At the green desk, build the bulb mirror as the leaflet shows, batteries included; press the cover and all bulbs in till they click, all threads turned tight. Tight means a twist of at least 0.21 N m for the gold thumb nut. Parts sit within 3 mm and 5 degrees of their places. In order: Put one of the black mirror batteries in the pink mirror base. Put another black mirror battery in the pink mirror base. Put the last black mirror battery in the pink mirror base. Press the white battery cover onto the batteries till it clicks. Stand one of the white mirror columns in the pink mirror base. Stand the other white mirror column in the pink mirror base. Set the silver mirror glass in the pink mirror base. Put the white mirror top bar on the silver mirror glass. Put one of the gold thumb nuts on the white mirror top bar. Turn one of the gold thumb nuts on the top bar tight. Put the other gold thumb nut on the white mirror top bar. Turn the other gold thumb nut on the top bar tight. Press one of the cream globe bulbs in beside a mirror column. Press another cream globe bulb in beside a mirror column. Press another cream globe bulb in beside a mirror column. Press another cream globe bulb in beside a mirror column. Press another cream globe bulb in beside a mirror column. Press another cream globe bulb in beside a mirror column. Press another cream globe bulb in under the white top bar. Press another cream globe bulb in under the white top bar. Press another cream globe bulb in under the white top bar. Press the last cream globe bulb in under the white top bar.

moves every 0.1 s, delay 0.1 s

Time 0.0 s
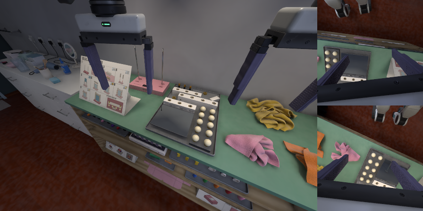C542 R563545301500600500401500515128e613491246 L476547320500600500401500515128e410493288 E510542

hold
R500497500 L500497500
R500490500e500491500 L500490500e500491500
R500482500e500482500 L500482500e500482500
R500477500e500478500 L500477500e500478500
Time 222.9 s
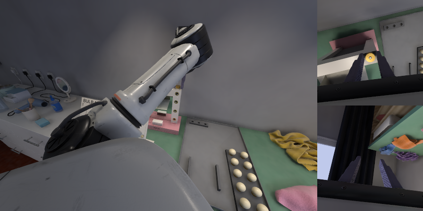C533 R641585208587550499500500600056e592533136 L528568403501600500598499482037e522509329 E565533

L500500500500447500500
L500500500500447500500
L500500501500447500500
L500500501500447500500
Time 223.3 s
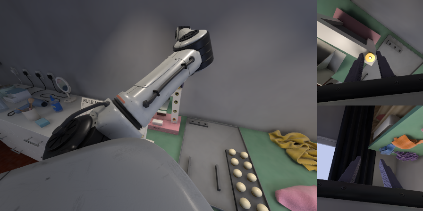C533 R641585208587550499500500600056e592533136 L528568403500600500581500559037e523512329 E565533

L500501500500446500500
L500501499500446501500
L500500500500447501500
L500500500500447500500
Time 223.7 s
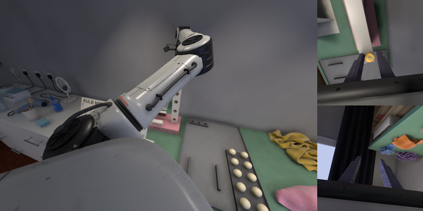C533 R641585208587550499501500600056e592533136 L528568403500600501504499600037e525514329 E565533

L500500500500447500500e500501501
L500500500500447500500
L500500500500446500500
L499500500500458500500
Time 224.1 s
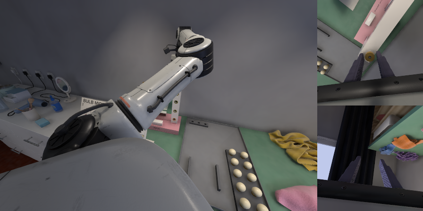C533 R641585208587550499501500600056e592533136 L528568403500600501438499579037e525515329 E565533

L500500500500480500500
L500500500
hold
L500500500500500500463
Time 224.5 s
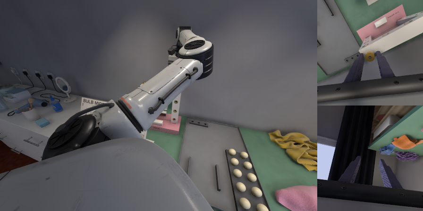C533 R641585208587550499500500600056e592533136 L528568403499600500419499558037e525516329 E565533

hold
hold
hold
hold
hold
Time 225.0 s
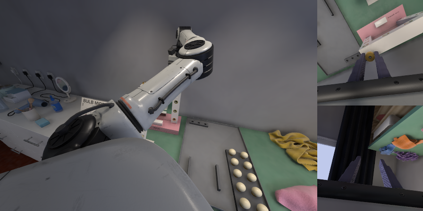C533 R641585208587550499500500600056e592533136 L528568403500600500419499558026e525516329 E565533

L500500500500512500500
L500500500500534500500
L500500501500549500500
L499500501500553500500
